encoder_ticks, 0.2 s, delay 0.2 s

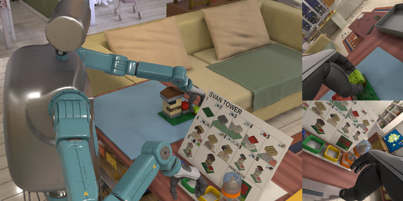R joints -2 60 -1 138 37 -78 42, 385 -321 947, 0 0 -100, 100 0 0, 57, tips 15 10 124, 21 83 125, 4 83 125. L joints 63 29 -61 55 33 -56 50, 663 317 850, 0 0 -100, -94 -33 0, 31, tips 14 -22 124, 21 -68 125, 4 -68 125. Torso joints 337. Base. Camera 22 -1228 1852, 23 84 -50, 97 -26 1
2020,2729,2037,3623,2474,1165,2524,57,15,10,124,21,83,125,4,83,125,2759,2383,1357,2673,2419,1416,2615,31,14,-22,124,21,-68,125,4,-68,125,337,0,0,2048

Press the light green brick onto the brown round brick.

2020,2729,2037,3623,2474,1165,2524,57,15,10,124,21,83,125,4,83,125,2765,2393,1362,2696,2423,1396,2615,48,15,-15,124,21,-79,125,4,-78,125,337,0,0,2048
